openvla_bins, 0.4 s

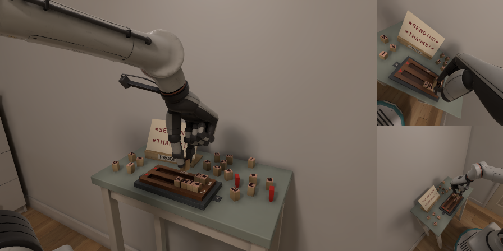R -8 88 659, -1 98 21, 53 -17 83, 6, tips 22 47 176, 22 85 178, 9 64 90, -14 61 79, -31 60 72. Base. Camera 1238, -3 -94 -33

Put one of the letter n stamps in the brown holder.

105 149 153 123 126 130 0 128 128 128 128 128 128 128 128 128 128 128 128 128 128 128 128 128 128
